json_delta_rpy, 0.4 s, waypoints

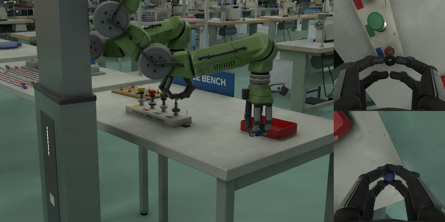R 362 -358 886, 0 0 -100, -30 -95 1, 0, tips 19 -3 146, 18 3 147, -18 3 146, -18 -3 147. L 311 22 915, 1 0 -100, 98 -18 1, 17, tips 18 17 131, 18 -16 130, -18 -9 129, -18 9 129. Base. Camera -567 -1415 1313, 49 84 -25, 86 -50 0

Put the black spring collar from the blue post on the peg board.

{"right": {"position": {"x": -0.1, "y": 0.0, "z": 0.1}, "thumb": {"thumb_x": -1.0, "thumb_y": 2.4, "thumb_z": -1.1}, "index": {"index_x": 0.0, "index_y": -3.7, "index_z": -1.6}, "middle": {"middle_x": 0.0, "middle_y": -3.0, "middle_z": -1.2}, "ring": {"ring_x": 0.0, "ring_y": 3.0, "ring_z": -1.3}}, "left": {"position": {"x": 43.2, "y": 52.7, "z": 33.1}, "rotation": {"roll": 0.3, "pitch": 0.3, "yaw": 5.1}, "grip": 0.02, "thumb": {"thumb_x": 0.0, "thumb_y": -4.1, "thumb_z": -1.3}, "index": {"index_x": 0.0, "index_y": 4.8, "index_z": -1.8}, "middle": {"middle_x": 0.0, "middle_y": 0.5, "middle_z": 0.0}, "ring": {"ring_x": 0.0, "ring_y": -0.5, "ring_z": 0.0}}, "base": {"forward": -0.3, "left": 0.0, "turn_left": 0.0}}
